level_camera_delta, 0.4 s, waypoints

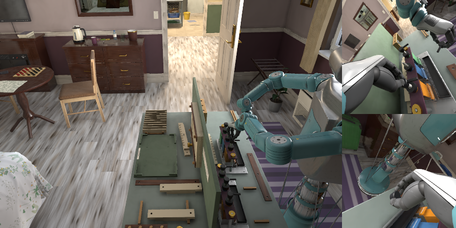R 511 953 1225, -2 100 5, 49 5 -87, 22, tips 15 27 124, 21 63 125, 4 64 126. L 343 848 1067, -1 100 1, 37 1 -93, 0, tips 15 -43 122, 21 -55 123, 4 -53 123. Base. Camera 1050, -1 54 84, 100 2 0

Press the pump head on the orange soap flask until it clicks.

R499500500500500500485t500505499i500498499m500497499 L500515497499500499500t501492498i499506499m500501501 B500500500
